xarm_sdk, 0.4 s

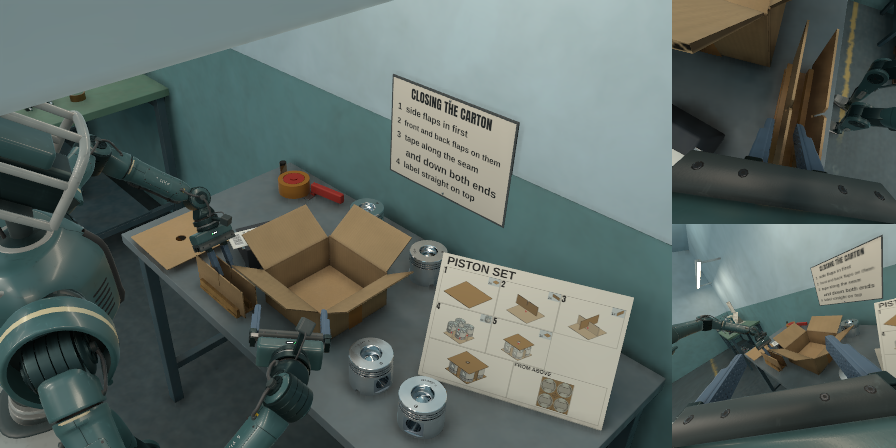R 438 -190 388, 35 94 -7, 92 -35 -14, 110. L 439 403 71, 16 -47 -87, -95 -33 1, 28. Base. Camera 166 -1094 1228, 31 77 -56, 92 -39 -2
right.set_servo_cartesian([438.1, -189.7, 388.1, -116.0, -80.8, 5.4])
right.set_gripper_position(850)
left.set_servo_cartesian([439.0, 403.3, 70.9, 179.6, -29.9, -70.8])
left.set_gripper_position(215)
base.move(0.0, 0.0, 0.0)

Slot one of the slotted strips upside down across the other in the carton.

right.set_servo_cartesian([438.3, -189.6, 388.1, -116.0, -80.7, 5.3])
left.set_servo_cartesian([439.1, 403.4, 70.7, 179.6, -29.9, -70.8])
left.set_gripper_position(0)
